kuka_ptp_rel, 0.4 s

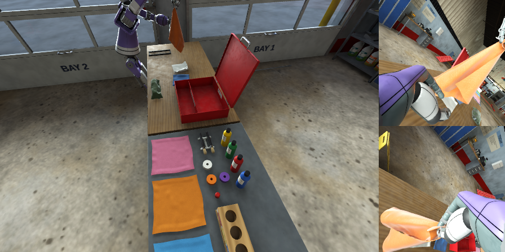R joints 147 6 -113 79 106 -103 76, 447 -45 1307, -30 -29 -91, 89 -44 -15, 0, tips 13 42 123, 17 53 124, 7 45 62, -10 43 56. L joints 50 55 -54 86 149 -59 -14, 413 125 1060, -51 -84 -20, -86 52 0, 12, tips 15 -28 124, 15 -66 125, 6 -43 74, -10 -40 66. Torso joints 521. Base. Camera 262 -1851 1734, 10 64 -76, 98 -18 -2

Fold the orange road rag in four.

L: GRIP(12.1)
